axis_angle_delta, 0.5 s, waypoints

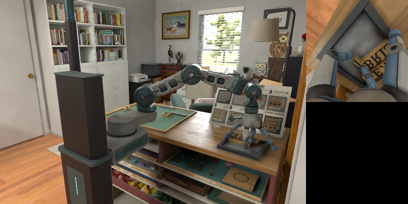R 393 -537 30, 0 -3 -100, 100 -9 0, 41, tips 0 -31 158, 113 0 147, 0 30 157, -114 0 146. Base. Camera -655 -725 500, 78 57 -26, 59 -81 -1

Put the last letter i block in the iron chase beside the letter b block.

position: 0.2 -0.1 0.5; rotation: 0.03 -1.00 0.07 13.5; gripper: 4.1; thumb: 0.0 0.0 0.0; index: 1.0 0.0 -0.7; middle: 0.0 0.0 0.0; ring: -0.9 0.0 -0.7
base: 0.0 0.0 0.0
